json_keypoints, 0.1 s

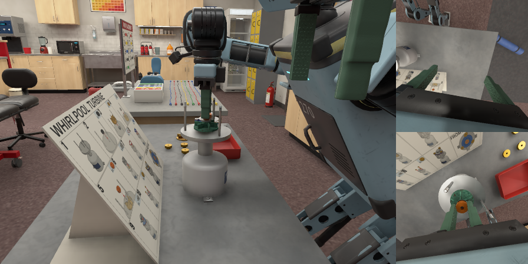R 409 53 214, -1 0 -100, -10 -99 0, 25. L 295 418 348, 0 0 -100, 0 100 0, 110. Base. Camera 408 682 375, 3 -95 -32, -100 -4 1
{"right": {"points": [410.0, 53.1, 334.1, 411.2, 75.3, 214.1, 406.7, 30.6, 214.1]}, "left": {"points": [294.8, 417.8, 468.0, 294.8, 482.8, 348.0, 294.9, 352.8, 348.0]}, "base": [0.0, 0.0, 0.000]}

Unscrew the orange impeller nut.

{"right": {"points": [410.2, 52.3, 334.0, 402.6, 69.7, 214.1, 415.2, 35.6, 213.9]}, "left": {"points": [294.6, 417.5, 467.9, 294.6, 482.5, 347.9, 294.7, 352.5, 347.9]}, "base": [-0.1, 0.0, 0.000]}
